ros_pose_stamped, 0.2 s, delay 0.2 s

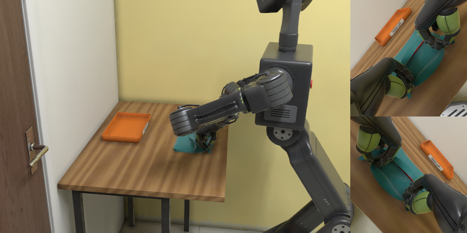R 327 -209 14, -1 0 -100, 91 42 0, 0, tips 15 43 122, 23 54 124, 6 52 123, -10 43 56, -22 42 51. L 311 -76 13, -1 0 -100, -98 20 1, 0, tips 15 -42 122, 23 -54 123, 6 -53 123, -10 -43 56, -22 -42 51. Base. Camera -38 1510 821, 27 -88 -38, -95 -30 0
right_pose: {position: {x: 0.3273, y: -0.2094, z: 0.0142}, orientation: {x: -0.536, y: -0.844, z: 0.000, w: 0.004}}
right_gripper: {position: 0.0000}
right_thumb: {thumb_x: 0.0154, thumb_y: 0.0428, thumb_z: 0.1220}
right_index: {index_x: 0.0233, index_y: 0.0537, index_z: 0.1242}
right_middle: {middle_x: 0.0055, middle_y: 0.0524, middle_z: 0.1233}
right_ring: {ring_x: -0.0100, ring_y: 0.0432, ring_z: 0.0558}
right_little: {little_x: -0.0218, little_y: 0.0417, little_z: 0.0508}
left_pose: {position: {x: 0.3107, y: -0.0758, z: 0.0134}, orientation: {x: 0.634, y: -0.773, z: -0.003, w: 0.004}}
left_gripper: {position: 0.0000}
left_thumb: {thumb_x: 0.0151, thumb_y: -0.0416, thumb_z: 0.1221}
left_index: {index_x: 0.0229, index_y: -0.0538, index_z: 0.1235}
left_middle: {middle_x: 0.0058, middle_y: -0.0531, middle_z: 0.1233}
left_ring: {ring_x: -0.0100, ring_y: -0.0428, ring_z: 0.0559}
left_little: {little_x: -0.0219, little_y: -0.0420, little_z: 0.0508}
base: {forward: 0.0000, left: 0.0000, turn_left: 0.000}

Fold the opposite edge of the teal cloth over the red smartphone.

right_pose: {position: {x: 0.3419, y: -0.2075, z: 0.0338}, orientation: {x: -0.537, y: -0.844, z: 0.002, w: 0.004}}
right_gripper: {position: 0.0005}
right_thumb: {thumb_x: 0.0166, thumb_y: 0.0524, thumb_z: 0.1183}
right_index: {index_x: 0.0222, index_y: 0.0485, index_z: 0.1221}
right_middle: {middle_x: 0.0054, middle_y: 0.0486, middle_z: 0.1215}
right_ring: {ring_x: -0.0102, ring_y: 0.0429, ring_z: 0.0558}
right_little: {little_x: -0.0214, little_y: 0.0414, little_z: 0.0510}
left_pose: {position: {x: 0.3256, y: -0.0730, z: 0.0334}, orientation: {x: 0.635, y: -0.773, z: -0.005, w: 0.003}}
left_thumb: {thumb_x: 0.0169, thumb_y: -0.0523, thumb_z: 0.1180}
left_index: {index_x: 0.0224, index_y: -0.0504, index_z: 0.1223}
left_middle: {middle_x: 0.0058, middle_y: -0.0486, middle_z: 0.1213}
left_ring: {ring_x: -0.0102, ring_y: -0.0429, ring_z: 0.0558}
left_little: {little_x: -0.0212, little_y: -0.0412, little_z: 0.0515}
